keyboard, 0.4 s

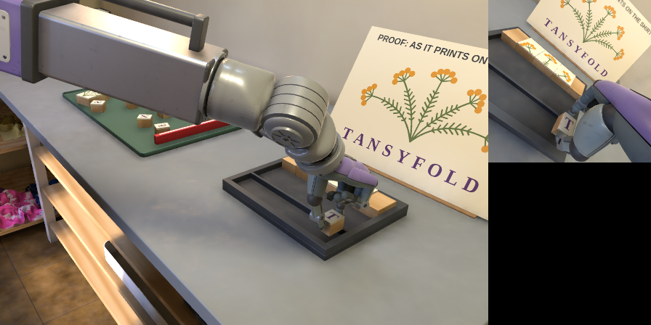R 140 394 588, 0 100 1, 78 -1 62, 9, tips 15 26 122, 15 68 123, 7 33 70, -8 28 64, -17 31 56. Base. Camera 443, 1 46 89, 100 -2 0

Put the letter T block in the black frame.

> d4 f11 s1 x9 thumb 0 -1 1 index 0 1 0
